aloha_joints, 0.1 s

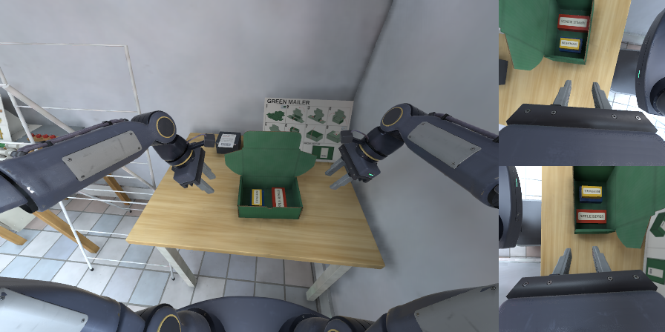R joints 2 8 -2 91 3 76 -100, 438 -235 1023, 10 38 -92, 99 7 14, 40. L joints 12 4 27 102 -3 65 -73, 410 134 1021, 15 -37 -92, -99 -6 -14, 40. Torso joints 412. Base. Camera 54 3 1430, 73 3 -69, 4 -100 0
[0.205, 0.075, 0.472, 1.777, -0.050, 1.140, -1.280, 0.36, 0.028, 0.134, -0.031, 1.580, 0.054, 1.326, -1.752, 0.36, 0.412, 0.000, 0.000, 0.000]

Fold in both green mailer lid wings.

[0.205, 0.075, 0.472, 1.777, -0.050, 1.140, -1.281, 0.36, 0.043, 0.185, -0.040, 1.492, 0.077, 1.376, -1.737, 0.36, 0.412, 0.000, 0.000, 0.000]
